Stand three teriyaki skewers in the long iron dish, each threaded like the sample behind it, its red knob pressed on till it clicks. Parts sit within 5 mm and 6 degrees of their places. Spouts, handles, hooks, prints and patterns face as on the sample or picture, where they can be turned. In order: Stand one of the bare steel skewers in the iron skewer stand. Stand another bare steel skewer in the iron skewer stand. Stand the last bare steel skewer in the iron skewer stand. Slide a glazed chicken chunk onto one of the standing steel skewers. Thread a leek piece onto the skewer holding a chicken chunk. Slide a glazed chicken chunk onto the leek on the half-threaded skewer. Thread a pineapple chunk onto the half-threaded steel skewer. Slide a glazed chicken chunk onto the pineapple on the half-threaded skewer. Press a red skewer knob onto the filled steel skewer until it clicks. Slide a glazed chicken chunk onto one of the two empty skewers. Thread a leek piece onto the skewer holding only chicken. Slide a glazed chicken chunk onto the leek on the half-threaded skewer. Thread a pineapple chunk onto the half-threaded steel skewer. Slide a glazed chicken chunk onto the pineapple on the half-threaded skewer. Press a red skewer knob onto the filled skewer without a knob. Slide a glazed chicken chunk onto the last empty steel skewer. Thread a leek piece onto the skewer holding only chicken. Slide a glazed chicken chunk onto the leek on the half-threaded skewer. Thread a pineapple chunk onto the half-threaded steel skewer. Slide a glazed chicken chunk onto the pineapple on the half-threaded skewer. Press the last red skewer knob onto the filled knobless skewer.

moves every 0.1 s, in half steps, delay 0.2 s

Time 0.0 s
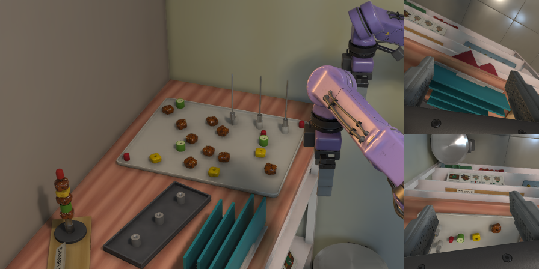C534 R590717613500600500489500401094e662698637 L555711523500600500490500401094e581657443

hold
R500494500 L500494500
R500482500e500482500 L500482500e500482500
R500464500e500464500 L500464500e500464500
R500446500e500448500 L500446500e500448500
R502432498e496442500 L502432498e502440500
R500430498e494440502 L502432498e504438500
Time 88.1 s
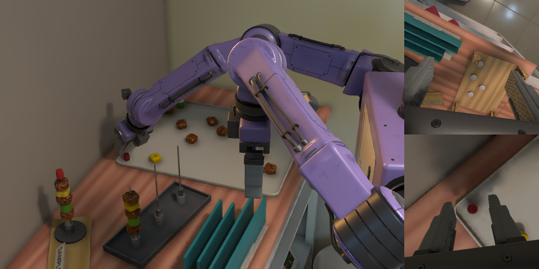C534 R437759625466584543578500563029e527669597 L516673477500600500490500401094e550637402

R494532506
R498518504500500502500
hold
hold
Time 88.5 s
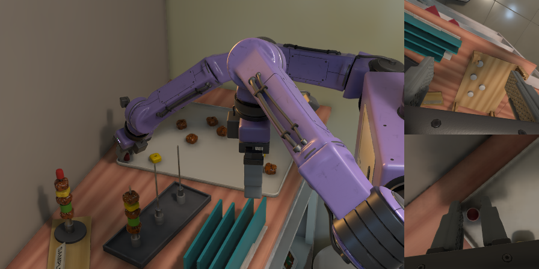C534 R435766626466584543578499563025e526676596 L516673477500600500490500401094e550637402

R500500500
hold
R500500500500500500475
hold
hold
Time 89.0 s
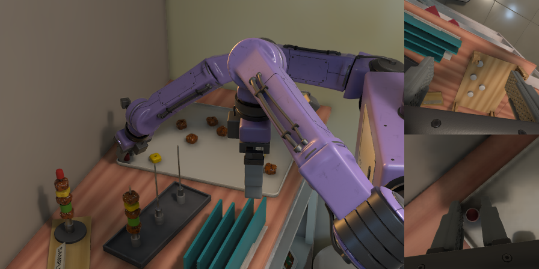C534 R435766626466584543578500563025e526677596 L516673477500600500490500401094e550637402

hold
R500496500
R500480498
R500460494
R505436472500496500500e510440508
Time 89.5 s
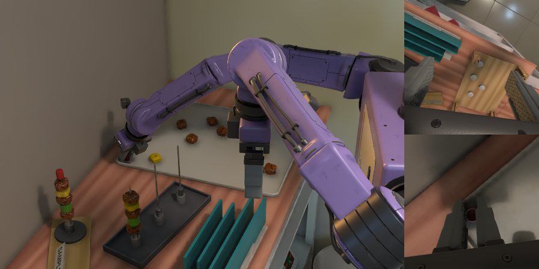C534 R435766626466584543578500563016e526677596 L516673477500600500490500401094e550637402

R510418446500492500500
R513412412500490500500
R518412389500488498500
R521418375500486498500
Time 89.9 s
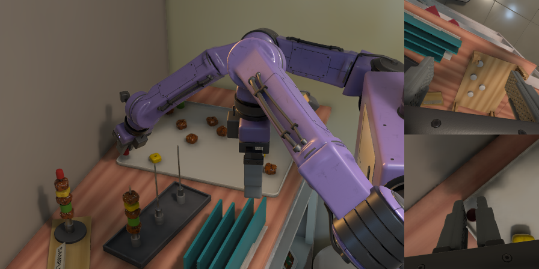C534 R436758623465584542577500564016e527669596 L516673477500600500490500401094e550637402

R523424367500486498500
R523428365500486498500
R523430363500486500500
R523432363500486500500e522442451
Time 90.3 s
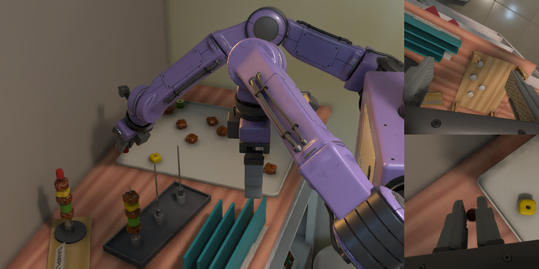C534 R439743602461584539571500570016e531651589 L516673477500600500490500401094e550637402

R524432361498488500500
R524434361500486498500
R522434361500486498500
R524438361500486498500
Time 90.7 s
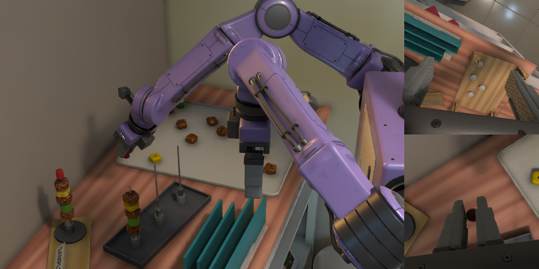C534 R442734584459583537567500575016e534644583 L516673477500600500490500401094e550637402

R524440359500486500500
R524448361500488500500
R523458367500488500500
R518476387498490500500e506498454
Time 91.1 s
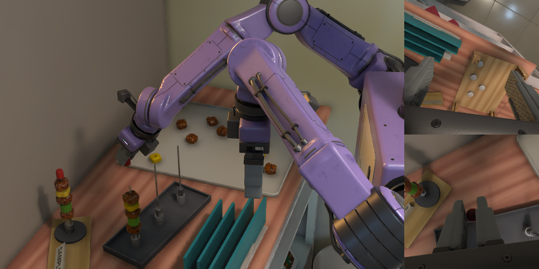C534 R446723559456584533560500580016e538637571 L516673477500600500490500401094e550637402

R516490409498492500500e501504466
R508498444e497506480
R505502472
R502500490500498500500
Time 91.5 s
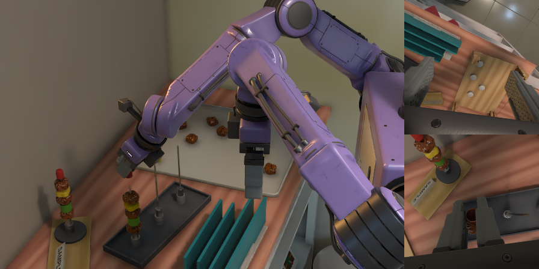C534 R449718542455584531556500583016e538636565 L516673477500600500490500401094e550637402

hold
R500500500
hold
hold
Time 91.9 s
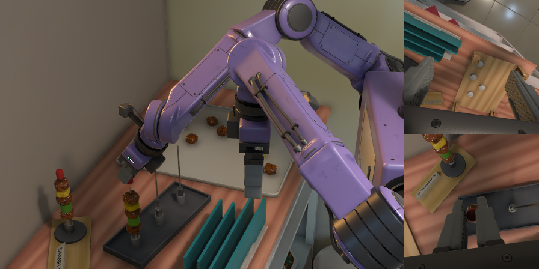C534 R450719539454584530555500584016e538637564 L516673477500600500490500401094e550637402

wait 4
R500508502
R500516502
R500524502
R500528500
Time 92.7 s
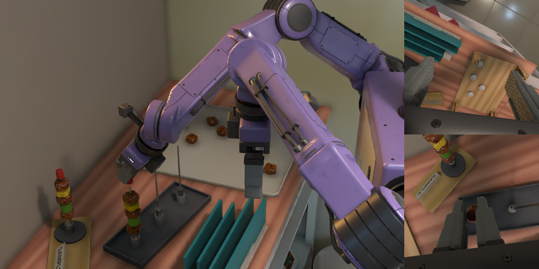C534 R450719539454584530555500584016e538637564 L516673477500600500490500401094e550637402

R500532500
R500534500
R500528500
R500520500
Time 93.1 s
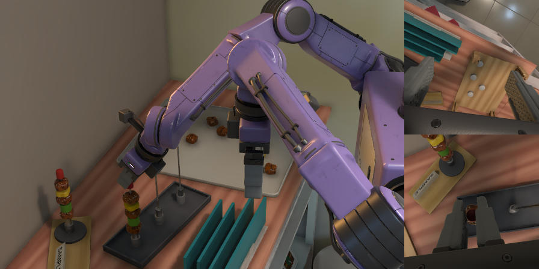C534 R449724539454584530555500584016e537639563 L516673477500600500490500401094e550637402

R500522502
R498522502
R496522502
hold
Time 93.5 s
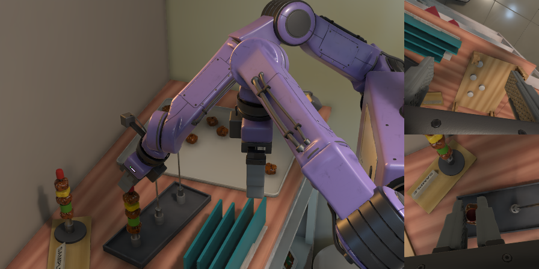C534 R450725539453583530555500584017e537639562 L517673477500600500490500401094e550637402

R500520502
hold
hold
hold
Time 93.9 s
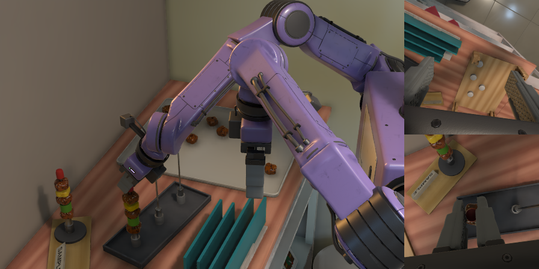C534 R449725539453583530555501584017e536639562 L517673477500600500490500401094e550637402

R498510502
R500502500
R500496500
R500490500
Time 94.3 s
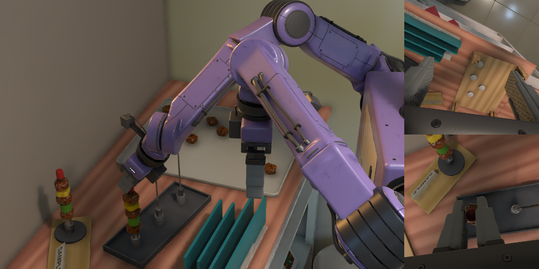C534 R450725539453583530555500584016e537639562 L517673477500600500490500401094e550637402

hold
hold
hold
hold
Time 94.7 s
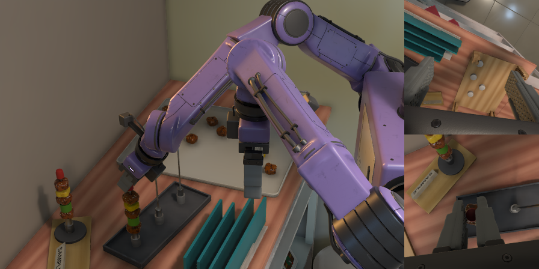C534 R449724539454584530555500584016e537639563 L516673477500600500490500401094e550637402

hold
hold
R500506500
R502510500
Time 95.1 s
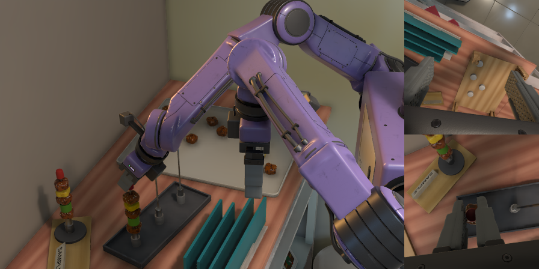C534 R449724539454584530555500584016e537639563 L516673477500600500490500401094e550637402

R502510500
hold
hold
hold
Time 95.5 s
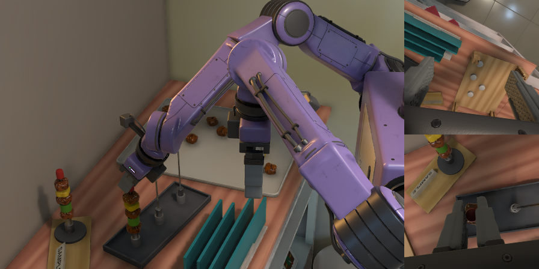C534 R450725539454584530555500584016e537639562 L516673477500600500490500401094e550637402

R500502500500500500511
hold
hold
hold
R500492502
